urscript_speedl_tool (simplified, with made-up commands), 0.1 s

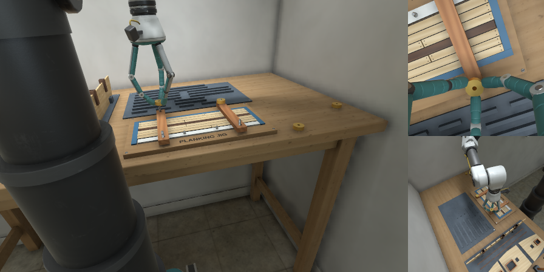R -136 187 549, 0 100 -1, -79 0 62, 19, tips 0 -18 199, 13 7 199, -13 7 199. Base. Camera 1070, -3 49 87, 100 6 0

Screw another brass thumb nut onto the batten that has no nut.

speedl(in_tool([-0.006, 0.007, 0.011, 0.00, 0.00, 0.00]), a=5)
rq_move(249)
set_thumb([0.000, 0.000, 0.000])
set_index([0.000, 0.000, 0.000])
set_middle([0.000, 0.000, 0.000])
set_base([0.000, 0.000, 0.00])
